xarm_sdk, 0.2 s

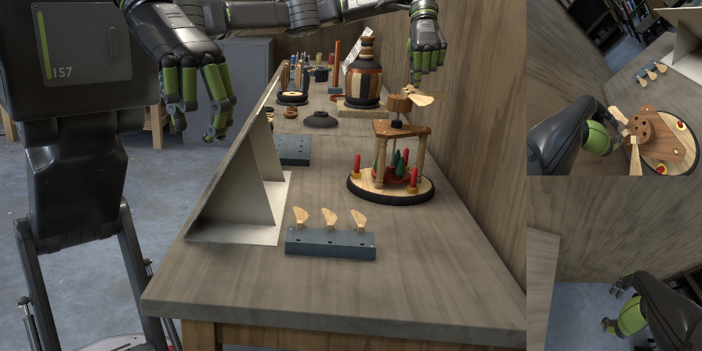R 523 6 320, 0 1 -100, 97 23 0, 45, tips 15 17 124, 24 77 126, 6 77 125, -10 40 66, -22 40 59. L 314 684 278, 0 4 -100, -74 67 3, 6, tips 15 -32 124, 15 -61 126, 7 -44 68, -10 -42 61, -22 -41 55. Base. Camera 1004 -238 464, -76 54 -36, 57 82 1
right.set_servo_cartesian([523.2, 5.5, 319.6, 179.7, -0.2, 103.1])
right.set_gripper_position(396)
right.move_thumb(15.3, 17.1, 124.5)
right.move_index(24.1, 76.8, 125.8)
right.move_middle(5.9, 76.7, 125.4)
right.move_ring(-9.6, 40.5, 65.8)
right.move_little(-21.6, 39.6, 59.2)
left.set_servo_cartesian([313.7, 684.4, 278.4, 178.4, 1.7, -132.1])
left.set_gripper_position(49)
left.move_thumb(15.0, -31.9, 124.3)
left.move_index(15.4, -60.7, 125.8)
left.move_middle(6.6, -44.3, 68.3)
left.move_ring(-10.3, -41.7, 60.9)
left.move_little(-21.9, -40.5, 55.1)
base.move(0.0, 0.0, 0.0)

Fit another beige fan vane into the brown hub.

right.set_servo_cartesian([522.9, 5.3, 319.8, 179.7, -0.3, 103.1])
right.set_gripper_position(397)
right.move_thumb(15.4, 17.1, 124.5)
right.move_index(24.0, 77.0, 125.8)
right.move_middle(5.9, 76.0, 125.4)
right.move_little(-21.5, 39.7, 58.9)
left.set_servo_cartesian([318.6, 680.2, 293.2, 178.4, 1.6, -132.1])
left.move_thumb(14.9, -32.3, 124.3)
left.move_index(15.3, -61.2, 125.8)
left.move_middle(6.6, -45.0, 71.1)
left.move_ring(-10.3, -41.7, 62.8)
left.move_little(-21.8, -40.6, 57.4)
base.move(-0.1, -0.2, 0.0)
